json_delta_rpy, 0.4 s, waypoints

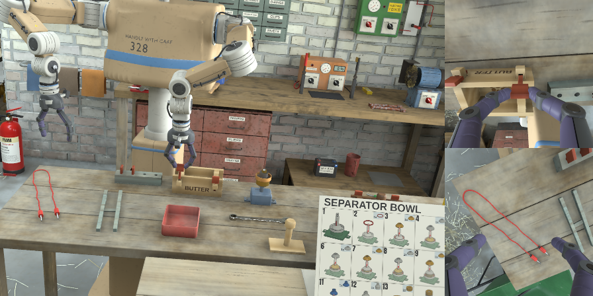R 370 -262 200, 0 10 -100, 29 95 9, 93, tips 0 -55 146, 0 55 146. L 288 153 119, -15 2 -99, 11 -99 -4, 20, tips 0 20 146, 0 -17 146. Base. Camera 1764 449 812, -92 -10 -38, -14 99 9

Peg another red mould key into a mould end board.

{"right": {"position": {"x": 0.1, "y": 0.4, "z": 0.1}, "thumb": {"thumb_x": 0.0, "thumb_y": -0.6, "thumb_z": -0.1}, "index": {"index_x": 0.0, "index_y": 0.1, "index_z": -0.1}}, "left": {"position": {"x": -0.5, "y": 0.1, "z": -10.4}, "grip": 0.04, "thumb": {"thumb_x": 0.0, "thumb_y": -13.0, "thumb_z": -5.0}, "index": {"index_x": 0.0, "index_y": 18.7, "index_z": -7.1}}}
